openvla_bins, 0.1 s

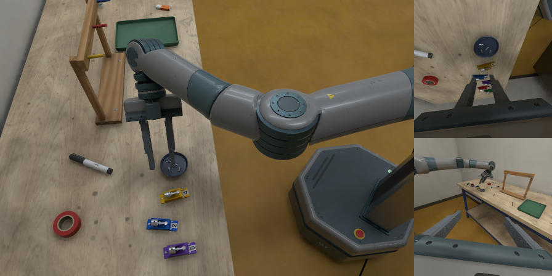R 335 -581 988, -52 85 -10, -78 -43 44, 128. L -111 62 720, 9 95 31, 99 -12 8, 40. Camera 734, 0 -55 -83

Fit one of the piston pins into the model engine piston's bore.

128 128 128 128 128 128 255 128 128 128 128 128 128 79
